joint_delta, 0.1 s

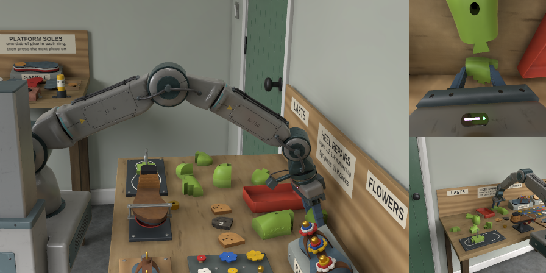R joints 85 60 -4 62 12 41 -19, 111 -734 32, 9 -31 -95, 97 25 1, 51. Torso joints 485. Base. Camera -1253 -422 709, 95 -1 -32, 0 -100 2

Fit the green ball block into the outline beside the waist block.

R500501500498500501500486 B500500500
